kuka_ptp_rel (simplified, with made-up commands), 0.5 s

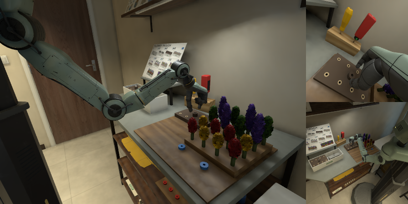R joints 58 33 85 9 -82 -13, 486 -554 83, 0 0 -100, 73 -68 0, 27, tips 20 24 149, 20 88 150, 8 52 89, -13 48 79. Torso joints 613. Base. Camera -368 -574 446, 89 27 -35, 26 -96 -8

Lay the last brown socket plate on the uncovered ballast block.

PTP_REL {A1 0.01, A2 -1.46, A3 -2.21, A4 -0.07, A5 3.96, A6 -0.74}
GRIP(15.6)
SET_thumb({thumb_x -0.9, thumb_y 7.9, thumb_z 0.0})
SET_index({index_x 0.5, index_y -9.9, index_z 0.1})
